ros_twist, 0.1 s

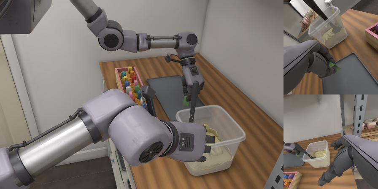R 393 -233 297, 4 73 -68, 99 -12 -7, 96, tips 15 -12 123, 26 105 124, 5 106 125, -16 106 122, -40 102 103. L 552 193 98, 0 0 -100, -24 97 0, 10, tips 15 -32 124, 21 -57 125, 5 -56 126, -11 -40 64, -27 -38 58. Base. Camera 248 -653 698, 10 82 -56, 99 -10 3

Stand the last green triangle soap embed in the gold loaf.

right_twist: {linear: {x: 0.000, y: 0.000, z: 0.000}, angular: {x: 0.00, y: 0.00, z: 0.00}}
right_gripper: {position: 0.096}
right_thumb: {thumb_x: 0.000, thumb_y: 0.000, thumb_z: 0.000}
right_index: {index_x: 0.000, index_y: 0.000, index_z: 0.000}
right_middle: {middle_x: 0.000, middle_y: 0.000, middle_z: 0.000}
right_ring: {ring_x: 0.000, ring_y: 0.000, ring_z: 0.000}
right_little: {little_x: 0.000, little_y: 0.000, little_z: 0.000}
left_twist: {linear: {x: -0.160, y: 0.182, z: 0.117}, angular: {x: 0.01, y: 0.02, z: -0.19}}
left_gripper: {position: 0.000}
left_thumb: {thumb_x: 0.000, thumb_y: 0.000, thumb_z: 0.000}
left_index: {index_x: 0.000, index_y: 0.000, index_z: 0.000}
left_middle: {middle_x: 0.000, middle_y: 0.000, middle_z: 0.000}
left_ring: {ring_x: 0.000, ring_y: -0.001, ring_z: -0.019}
left_little: {little_x: 0.000, little_y: -0.001, little_z: -0.013}
cmd_vel: {linear: {x: 0.000, y: 0.000}, angular: {z: 0.00}}
